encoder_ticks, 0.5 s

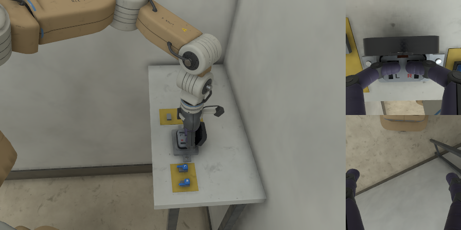R joints 140 -8 -99 92 -69 48 106, 283 0 330, 0 0 -100, 0 100 0, 126, tips 0 -74 146, 0 74 147. L joints 65 73 -81 86 -74 -7 -138, 320 530 21, 1 1 -100, 51 -86 -1, 6, tips 0 11 128, 0 -12 129. Torso joints 554. Base. Camera 460 62 688, -25 60 -76, 90 43 5
3641,1957,916,3100,1267,2593,3250,126,0,-74,146,0,74,147,2790,2877,1131,3025,1207,1968,478,6,0,11,128,0,-12,129,554,0,0,2048

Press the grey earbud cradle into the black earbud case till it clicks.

3642,1957,916,3099,1266,2594,3249,126,0,-74,146,0,74,147,2793,2879,1133,3029,1199,1968,480,0,0,10,128,0,-7,128,553,0,0,2048
